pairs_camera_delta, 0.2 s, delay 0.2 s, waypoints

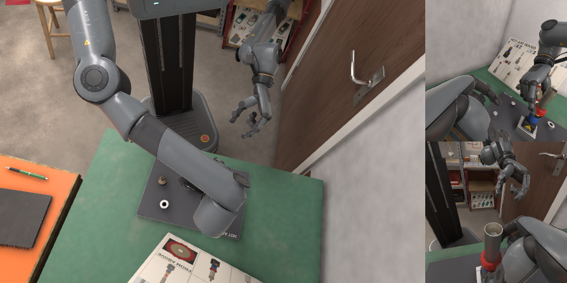R -28 92 774, -49 7 87, 68 -59 43, 28, tips 16 16 123, 26 77 125, 6 43 75, -13 40 66. L 82 -43 804, -69 66 30, -59 -75 29, 28, tips 17 -16 123, 26 -76 125, 6 -44 74, -13 -40 66. Camera 864, 10 -42 -90

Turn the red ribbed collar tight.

R: position x=+1 y=-4 z=+0 rotation rx=+2.2 ry=-11.7 rz=-22.9 grip=+1 thumb thumb_x=-1 thumb_y=+0 thumb_z=+0 index index_x=-1 index_y=+0 index_z=+0 middle middle_x=+0 middle_y=+0 middle_z=+0 ring ring_x=+0 ring_y=+0 ring_z=-1 | L: position x=+0 y=-1 z=+0 rotation rx=-0.1 ry=+0.0 rz=+0.1 grip=+1 thumb thumb_x=+0 thumb_y=+0 thumb_z=+0 index index_x=+0 index_y=+0 index_z=+0 middle middle_x=+0 middle_y=+0 middle_z=+0 ring ring_x=+0 ring_y=+0 ring_z=+0
